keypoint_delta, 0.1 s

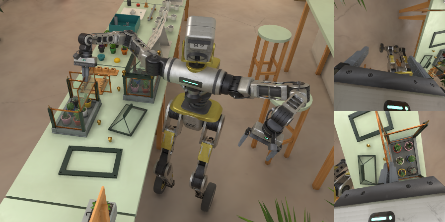R -398 1018 1408, -5 93 -38, -99 0 13, 4. L 376 933 849, -24 97 10, -89 -26 37, 110. Base. Camera 1315, 2 66 75, 100 -4 0

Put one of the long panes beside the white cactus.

R500504500495501500504501499 L500500500 B500500500
